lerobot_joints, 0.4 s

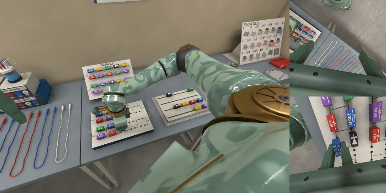R joints 79 44 -103 111 -133 86 -19, 391 -191 70, 0 0 -100, 90 -43 0, 16. L joints 139 25 -107 111 161 -98 106, 340 77 414, 0 0 -100, 0 100 0, 110. Torso joints 438. Base. Head -44 46. Camera 94 -56 596, 50 -48 -72, -69 -72 0
{"right_j1.pos": 79.3, "right_j2.pos": 44.0, "right_j3.pos": -103.3, "right_j4.pos": 110.7, "right_j5.pos": -133.1, "right_j6.pos": 86.2, "right_j7.pos": -19.0, "right_grip.pos": 14, "left_j1.pos": 139.5, "left_j2.pos": 25.4, "left_j3.pos": -106.9, "left_j4.pos": 110.9, "left_j5.pos": 160.6, "left_j6.pos": -98.2, "left_j7.pos": 106.1, "left_grip.pos": 100, "t1.pos": 438.0, "forward.pos": 0.0, "left.pos": 0.0, "turn_left.pos": 0.0, "pan.pos": -43.8, "tilt.pos": 46.0}

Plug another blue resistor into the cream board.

{"right_j1.pos": 77.6, "right_j2.pos": 43.6, "right_j3.pos": -103.7, "right_j4.pos": 109.3, "right_j5.pos": -134.0, "right_j6.pos": 84.7, "right_j7.pos": -18.7, "right_grip.pos": 0, "left_j1.pos": 139.5, "left_j2.pos": 25.5, "left_j3.pos": -106.9, "left_j4.pos": 110.9, "left_j5.pos": 160.7, "left_j6.pos": -98.2, "left_j7.pos": 106.0, "left_grip.pos": 100, "t1.pos": 438.0, "forward.pos": 0.0, "left.pos": 0.0, "turn_left.pos": 0.0, "pan.pos": -43.6, "tilt.pos": 46.0}
